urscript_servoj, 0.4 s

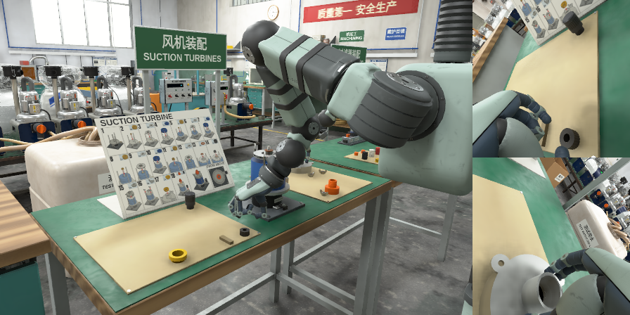R joints 94 39 49 46 19 -31 -84, 657 -367 43, 0 0 -100, 87 48 0, 49, tips 13 8 105, 20 70 105, 5 70 105, -8 33 55. L joints 116 3 37 130 70 19 74, 398 191 41, -1 0 -100, -70 -71 0, 20, tips 13 -16 91, 14 -62 91, 6 -37 62, -9 -34 55. Torso joints 744. Base. Camera -164 769 416, 70 -67 -26, -69 -73 1
servoj([1.6367, 0.6842, 0.8474, 0.8107, 0.3246, -0.5376, -1.4635]) # right
rq_move(99) # right
set_thumb([0.013, 0.008, 0.105]) # right
set_index([0.020, 0.070, 0.105]) # right
set_middle([0.005, 0.070, 0.105]) # right
set_ring([-0.008, 0.033, 0.055]) # right
servoj([2.0309, 0.0492, 0.6486, 2.2666, 1.2164, 0.3371, 1.2918]) # left
rq_move(190) # left
set_thumb([0.013, -0.016, 0.091]) # left
set_index([0.014, -0.062, 0.091]) # left
set_middle([0.006, -0.037, 0.062]) # left
set_ring([-0.009, -0.034, 0.055]) # left
set_torso([0.744])
set_base([0.000, 0.000, 0.0000])

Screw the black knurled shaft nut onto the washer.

servoj([1.6361, 0.6828, 0.8474, 0.8091, 0.3249, -0.5381, -1.4632]) # right
rq_move(97) # right
set_middle([0.006, 0.071, 0.105]) # right
set_ring([-0.008, 0.034, 0.055]) # right
servoj([1.9849, 0.0530, 0.6115, 2.2395, 1.2006, 0.3854, 1.2800]) # left
rq_move(213) # left
set_thumb([0.014, -0.020, 0.090]) # left
set_index([0.014, -0.059, 0.090]) # left
set_ring([-0.008, -0.034, 0.055]) # left
set_base([0.000, 0.000, 0.0002])
